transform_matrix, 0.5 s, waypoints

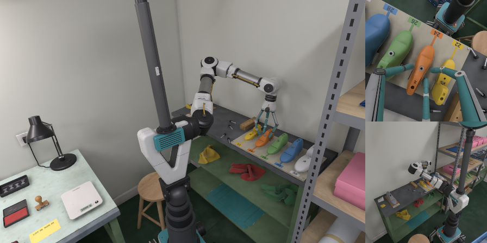R 31 -616 48, -3 18 -98, 100 9 -2, 44, tips 0 -45 200, 17 10 199, -17 10 199. Base. Camera -764 304 813, 78 -39 -49, -49 -87 -9
matrix: -0.083 0.996 -0.034 0.031 0.979 0.088 0.182 -0.616 0.184 -0.018 -0.983 0.048; gripper: 0.044; thumb: 0.000 -0.045 0.200; index: 0.017 0.010 0.199; middle: -0.017 0.010 0.199
base: 0.000 0.000 0.000

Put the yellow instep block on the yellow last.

matrix: -0.310 0.950 -0.027 0.113 0.937 0.310 0.159 -0.601 0.159 0.024 -0.987 0.118; gripper: 0.043; thumb: 0.000 -0.046 0.200; index: 0.017 0.009 0.199
